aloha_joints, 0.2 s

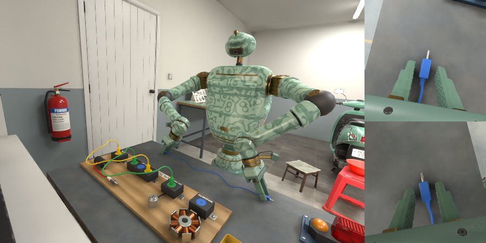R joints 71 27 -99 92 98 -124 24, 438 -218 16, 0 -50 -87, -100 0 0, 31. L joints 89 37 -125 97 95 -96 10, 437 322 16, -1 50 -87, 100 0 -1, 31. Torso joints 332. Base. Camera 1088 405 423, -76 -60 -24, -63 77 7
[1.561, 0.644, -2.183, 1.689, 1.652, -1.678, 0.180, 0.28, 1.245, 0.479, -1.724, 1.610, 1.718, -2.157, 0.427, 0.28, 0.332, 0.000, 0.000, 0.000]

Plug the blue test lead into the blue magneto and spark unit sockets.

[1.563, 0.646, -2.184, 1.696, 1.647, -1.678, 0.186, 0.28, 1.245, 0.479, -1.724, 1.611, 1.717, -2.156, 0.427, 0.28, 0.332, 0.000, 0.000, -0.001]
